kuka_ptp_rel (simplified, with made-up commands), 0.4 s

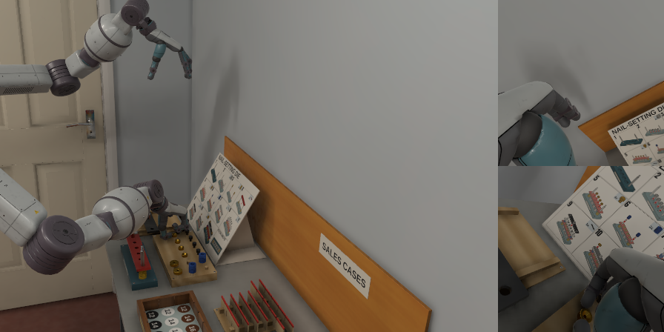R joints 53 32 -59 90 29 -54 34, 747 -74 27, 5 1 -100, 94 34 5, 8, tips 24 38 133, 26 79 135, 8 54 93. L joints 93 29 -47 90 50 -103 41, 800 131 587, 0 0 -100, -100 0 0, 119, tips 22 14 152, 30 -130 154, 6 -130 154. Torso joints 546. Base. Camera 236 -1608 888, 44 83 -34, 89 -45 5

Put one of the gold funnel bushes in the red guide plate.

R: PTP_REL {A1 -0.04, A2 -0.06, A3 -0.03, A4 -0.30, A5 0.00, A6 0.25, A7 -0.10}
R: GRIP(7.1)
R: SET_thumb({thumb_x 0.1, thumb_y -3.4, thumb_z 0.1})
R: SET_index({index_x 1.2, index_y -3.4, index_z 0.6})
L: PTP_REL {A1 0.03, A2 -0.04, A3 -0.02, A4 -0.13, A5 -0.02, A6 0.05, A7 -0.06}
